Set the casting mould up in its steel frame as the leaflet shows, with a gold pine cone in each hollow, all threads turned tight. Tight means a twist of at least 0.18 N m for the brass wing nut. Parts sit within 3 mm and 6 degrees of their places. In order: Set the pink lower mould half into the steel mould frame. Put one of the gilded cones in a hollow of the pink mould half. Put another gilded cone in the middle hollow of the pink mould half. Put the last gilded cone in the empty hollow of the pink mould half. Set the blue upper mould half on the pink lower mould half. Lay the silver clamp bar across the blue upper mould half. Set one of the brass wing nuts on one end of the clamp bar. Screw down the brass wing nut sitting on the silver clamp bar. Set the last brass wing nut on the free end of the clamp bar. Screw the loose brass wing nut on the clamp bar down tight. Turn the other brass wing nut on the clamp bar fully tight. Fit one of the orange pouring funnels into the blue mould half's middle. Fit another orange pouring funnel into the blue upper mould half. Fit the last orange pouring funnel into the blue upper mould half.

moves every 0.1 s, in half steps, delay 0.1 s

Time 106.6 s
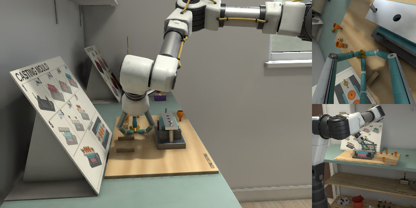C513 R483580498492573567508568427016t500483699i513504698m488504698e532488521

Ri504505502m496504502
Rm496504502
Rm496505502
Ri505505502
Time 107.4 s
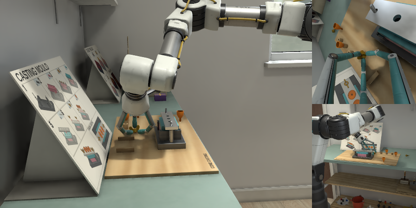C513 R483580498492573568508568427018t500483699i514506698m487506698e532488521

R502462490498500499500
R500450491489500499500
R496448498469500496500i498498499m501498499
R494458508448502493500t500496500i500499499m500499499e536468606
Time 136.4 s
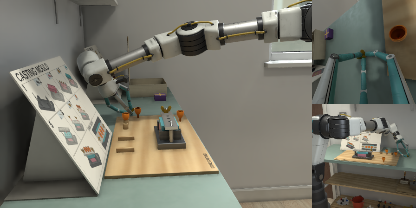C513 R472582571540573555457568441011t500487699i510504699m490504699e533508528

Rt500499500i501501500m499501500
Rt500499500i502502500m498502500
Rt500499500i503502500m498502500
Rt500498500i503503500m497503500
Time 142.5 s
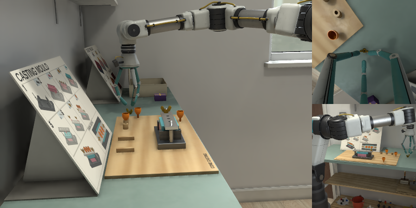C513 R473576573500600500460500592028t500479700i518510700m482510699e565490576

R497544492e487518490
R502534496e490514493
R503520499
hold
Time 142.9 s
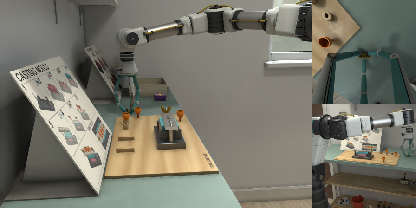C513 R472582572500600500464500593028t500479700i518510700m482510699e564492575

hold
Rt500504500i497498500m502499500
Rt500506500i495497500m504498500
Rt500506500m504498500
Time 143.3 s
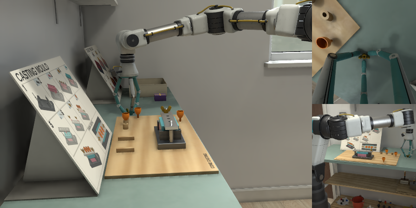C513 R472583572500600500464500593022t500483700i515509700m484509699e563492575

Rt500506500i495497500m504498500
Rt500506500i495497500m504498500
Rt500506500i495497500m504498500
Rt500501500i499499500m500500499
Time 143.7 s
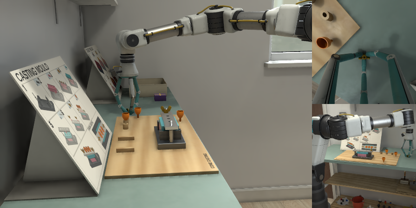C513 R472582572500600500464500593013t500489700i511506700m487507700e563492575

Rt500505497i494497497m506496497
Rt500508496i490494495m510494496
R502498496i490495496
hold
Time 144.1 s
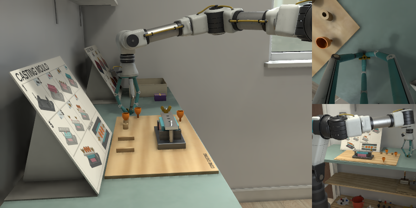C513 R472583572500600500464500593010t500490699i510506699m488507699e564492575

Rt500506498
hold
hold
R504484497
R504470497
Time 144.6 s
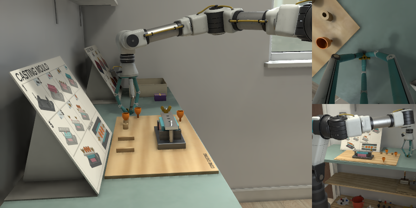C513 R472583572500600500464500593011t500490699i510506699m488507699e563492575

R505444489500498500500
R509426480500492500500
R515428463500468500500
R521442446500442500500m510496497e514476507
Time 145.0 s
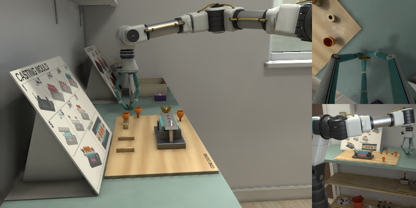C513 R473577571500600500463500593011t500490699i510506699m488507699e564490576

R526460431500422500500e513480506
R529472421500414500500
R532480413500410500500
R535482412500408500500
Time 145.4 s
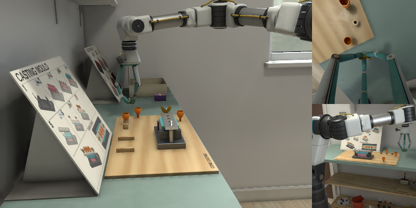C513 R476569562500600500433500575011t500491699i511506699m489507699e567486577

R536484411500408500500
R536484411501408498500e502496501
R534484410501408498500e495494496
R534484410501408498500e493490492
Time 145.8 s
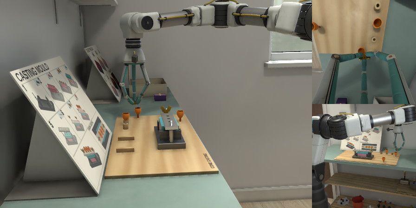C513 R481567547499600500404499528011t500491699i511506699m489507699e568485578

R534482410501410498500
R536482411500410500500
R534484410498410499500
R533486412498408499500
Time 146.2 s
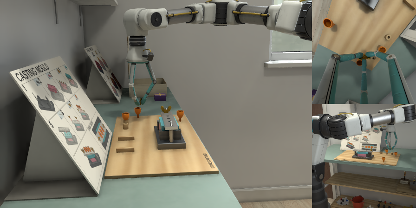C513 R486565535500600501401500485011t500491699i511506699m489507699e567484577

R534486410499408497500e481496484
R534484410500408500500e480488482
R534484410500408500500
R533482412500408500500
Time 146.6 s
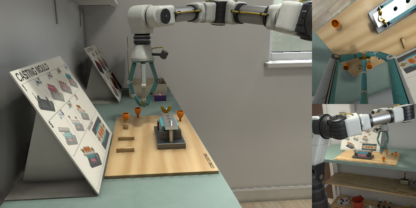C513 R491563520500600501424500435011t500491699i511506699m489507699e564482574

R536482411498408499500
R536484411500410500500
R536486411501410498500
R534486410500410500500e471490468
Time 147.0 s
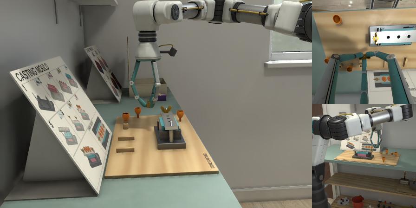C513 R496561506499600500464500407011t500491699i511506699m489507699e560482570

R533484412500408500500t500505499i489496496
R534484410500408500500
R536484411500408500500
R536486411500408500500
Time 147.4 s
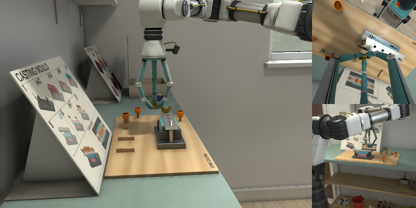C513 R501558492499600500512500401011t500490699i510506699m489507699e555480565

R533486412500408500500e467494458
R534484410500408500500
R534484410500408500500
R533484412500410500500
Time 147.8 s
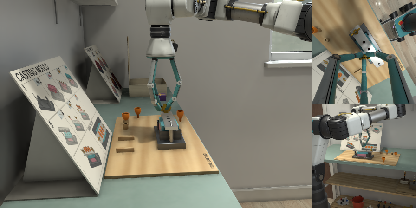C513 R505557480499600500553500415011t500490699i510506699m489507699e551479560

R531492420500416500500
R527500429500424500500
R522514449500446500500e481506471
R513522468e488510483
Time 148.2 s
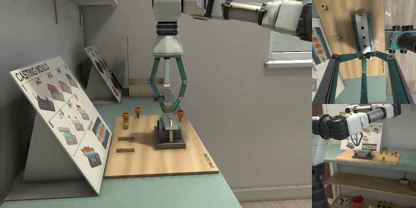C513 R510556468499600500585501448011t500490699i510506699m488507699e545479552

R508522484
hold
R504504497
hold
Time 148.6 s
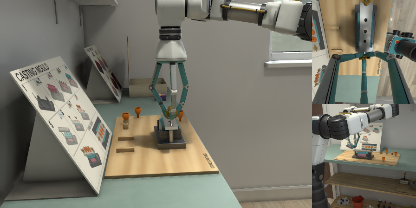C513 R511559464499600500592500460011t500490699i510506699m488507699e544480549

hold
R501488498
R501482498500498500500
R501478498500492500500
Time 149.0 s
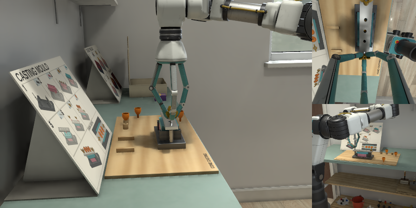C513 R511559464499600500592500460011t500490699i510506699m488507699e544480549

R500484500501480498500
R498490499501464498500
R497498501501450498500
R498502499501444498500
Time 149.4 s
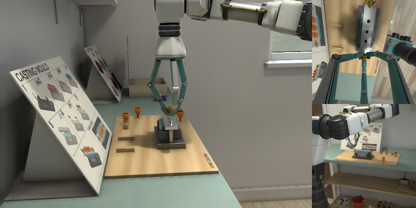C513 R511556464500600500596500471011t500490699i510506699m488507699e544480549

R497504501501444498500
R498508499501458498500
R500512500500472500500
R501512498
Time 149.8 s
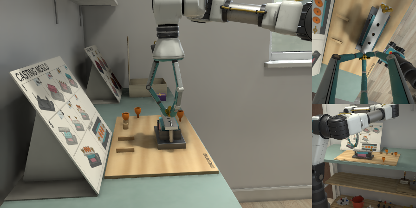C513 R510558464501600500600499498011t500490699i510506699m488507699e543482549

hold
hold
hold
hold
hold
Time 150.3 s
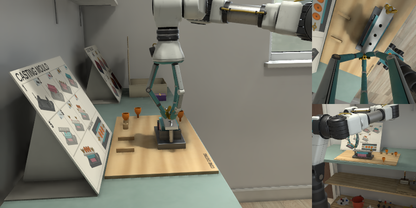C513 R510559464501600500600499502011t500490699i510506699m488507699e543483549

R501502498501500498500
R501506498501498498500
R501510498e500500500
R504512497e500500500
R504514497e501502503
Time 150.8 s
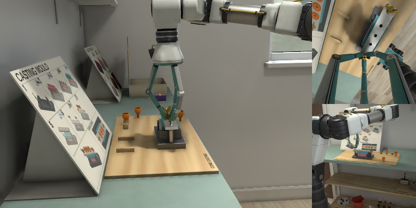C513 R510560465502600500600498503011t500490699i510506699m488507699e543483549

R504514497e499510502
R501514498
R501512498
R501508498
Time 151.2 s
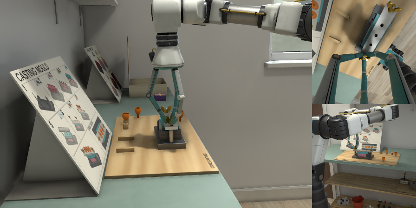C513 R510563464502600500600498503011t500491699i510507699m488507699e543484549

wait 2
Rt500503499i492496497m508497497
Rt500501500i497499499m503499499
Rt500499500i501500500m499500500
Rt500498500i501501500m499500500
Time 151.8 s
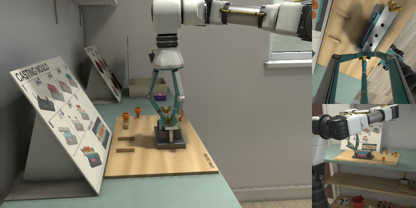C513 R510563464502600500600498503012t500490699i511507699m487508699e543485549

Rt500498500i502501500m499501500
Rt500497500i502501500m498501500
Rt500493500i505502500m495503500
Rt500488500i509505500m491505500
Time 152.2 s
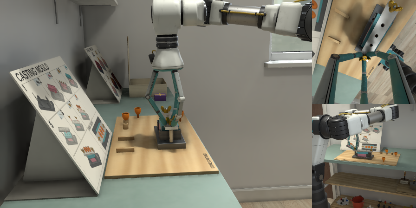C513 R510564465502600500600498503020t500486699i514509699m484510699e543485549

Rt500488500i509504500m492504500
Ri506503500m496502500
hold
hold
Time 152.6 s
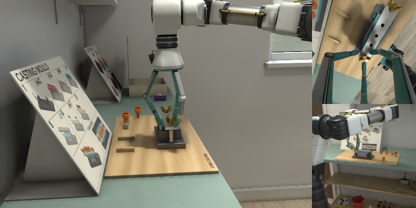C513 R510564465502600500600498503040t500474699i523513699m477514700e543485549

hold
R497492492
R491488487
R485482480
R485482480
R495486482
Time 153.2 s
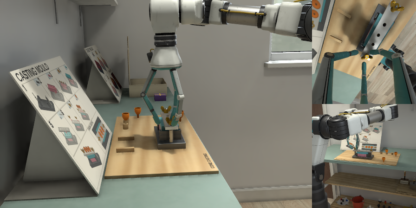C513 R508562462502600500600498503040t500474699i523513699m477514700e541484547

R508492488
R517496488
R519496487
R516498481
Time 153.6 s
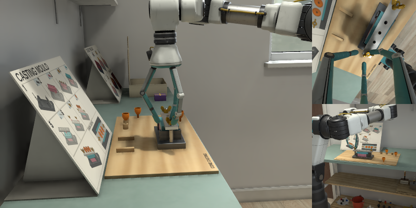C513 R509561461502600500600498503040t500474699i524513699m477514700e541484546

R513498477
R508498473i496503500
R505498471i494503500
R498500472i491503499
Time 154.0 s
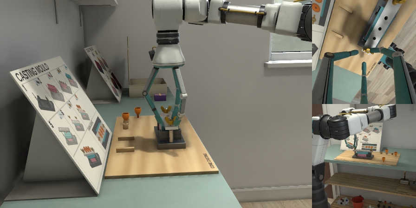C513 R511561458502600501600498503044t500474699i530512701m477514700e540483543

R493500472i489502498
R488500474i487500498
R483498479i488498498
R480498486i489495498
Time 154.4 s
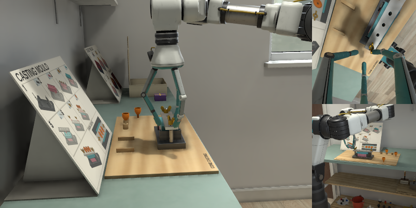C513 R509561454502600501600498503042t500474699i523519700m477514700e538484540

R477498492i492494498
R478498500
R479498508i500496499e501500503
R483500512500500500500i503496500e505496509
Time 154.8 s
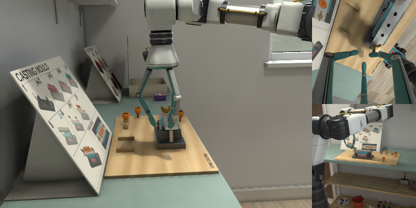C513 R506561454502600500600498503036t500474699i514516698m477514700e538484539

R487498518i505496501e506498512
R492498521i508496501
R498500523i510497502
R504500524i510498502
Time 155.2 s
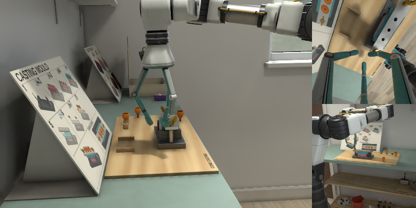C513 R504561456502600500600498502035t500474699i515511698m477514700e538483540

R509500522i511500502
R513500519i511501502
R518500517i510503502
R524500511i507505502
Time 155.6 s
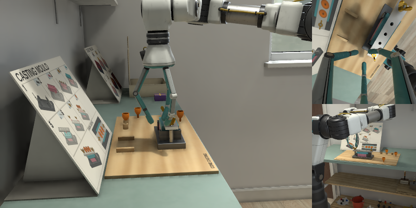C513 R505561460502600500600498503039t500474699i523508699m477514700e540484543

R525498507i504506502
R524498500
R525498494i501506501
R521498488i499506500
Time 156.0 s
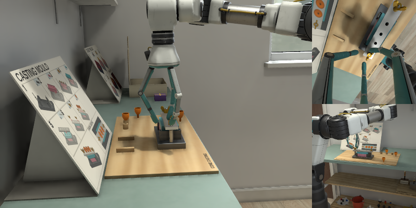C513 R508561462502600500600498503042t500474699i528510700m477514700e541484546

R519498483i498507500
R515498478i497506500
R512498475i496506499
R506498474i494504499
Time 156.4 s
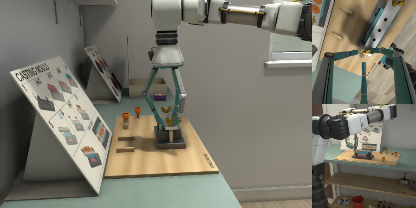C513 R511561459502600501600498503044t500474699i529514701m477514700e540484544

R499498473i493504499
R493498472i491502499
R488498474i491500499
R483498479i491498498e492498483
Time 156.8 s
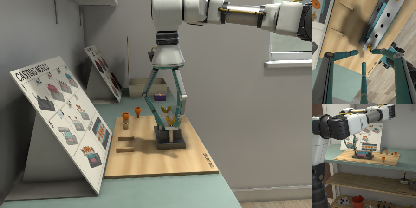C513 R510561456502600501600498503044t500474699i527519700m477514700e539484542

R481498484i491495498
R478498490i492494498
R479498497i494493498
R479498503i497494499
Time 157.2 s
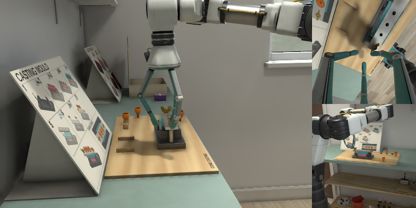C513 R507561454502600500600498503039t500474699i518517699m477514700e538484539

R482498509i500494500
R484498515i502494500
R490498517i504494500
R494500522i505494501
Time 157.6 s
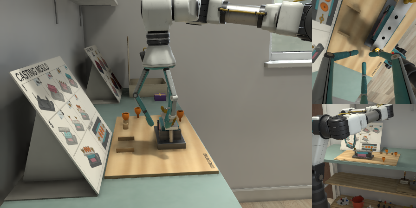C513 R504561455502600500600498503036t500474699i516514698m477514700e538484539

R500500522i507496501
R507500523i508498502
R512500521i509500502
R517500519i509503502
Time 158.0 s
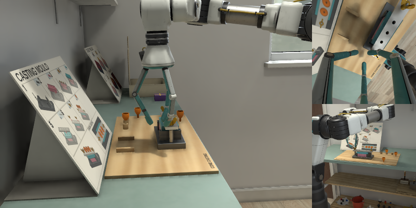C513 R504561459502600500600498503036t500474699i519507698m477514700e539484543

R522500515i508505502
R524498509i507507502
R525498503i505507502
R526498497i503507501
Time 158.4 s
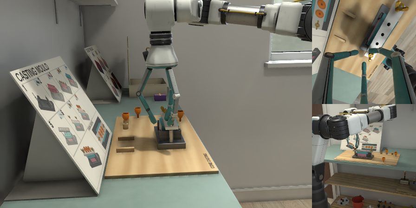C513 R507562461502600500600498503041t500474699i526509700m477514700e541484545

R524498491i501507501
R520498485i500507500e498496495
R516498481i498506500e496492489
R511498476i497506500
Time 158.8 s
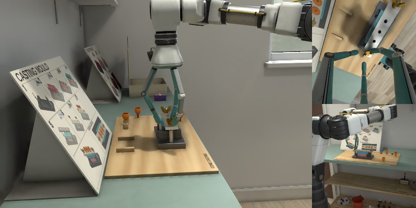C513 R510562460502600501600498503043t500474699i528512700m477514700e541484545

R508498473i496505500
R502498472i494505499
R498498472i493504499
R490498473i491502499
